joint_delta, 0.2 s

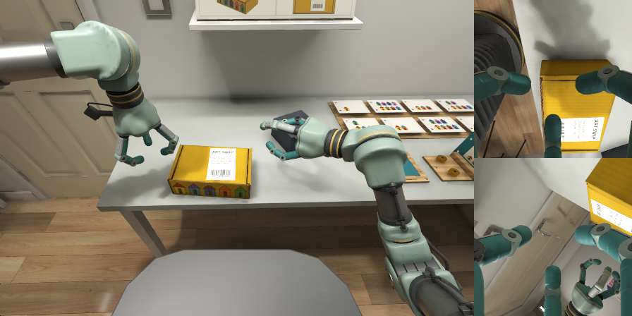R joints 29 25 -13 126 81 -84 -80, 534 -90 164, 61 71 -34, -78 61 -13, 49, tips 0 -32 147, 28 16 146, -28 16 146. L joints 108 43 -102 110 133 -103 -57, 472 206 151, 3 0 -100, 90 44 3, 47, tips 0 32 134, 27 -16 133, -27 -16 133. Torso joints 276. Base. Head 0 47. Camera 105 1 530, 68 0 -73, 0 -100 0

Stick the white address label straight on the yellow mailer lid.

R500500500499500500500500t500500500i500500500m500500500 L504513499500506492491502t500500500i501500500m499500500 B500500500 E500500
